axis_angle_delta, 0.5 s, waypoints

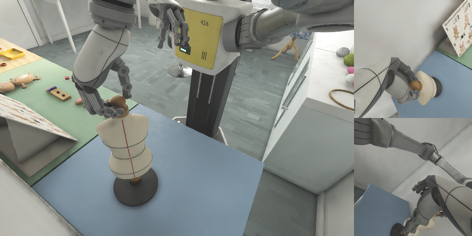R 368 70 382, 28 30 -91, 20 91 36, 101, tips 9 -7 134, 25 110 135, 7 110 135, -11 110 131. L 645 157 366, -33 4 -94, -94 12 33, 23, tips 15 -31 134, 25 -71 135, 6 -71 135, -11 -65 131. Base. Camera 811 430 602, -59 -43 -68, -62 78 5

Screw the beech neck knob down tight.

right position: 0.0 0.0 0.0; thumb: -0.1 0.0 0.0; index: 0.0 0.0 0.0; middle: 0.0 0.0 0.0; ring: 0.0 0.0 0.0
left position: 0.0 -0.1 0.1; rotation: 0.00 0.00 1.00 46.2; gripper: 3.1; thumb: -0.1 0.4 0.0; index: 0.0 -0.5 0.0; middle: 0.0 -0.4 0.0; ring: 0.0 -0.5 0.0
base: 0.0 0.0 0.0
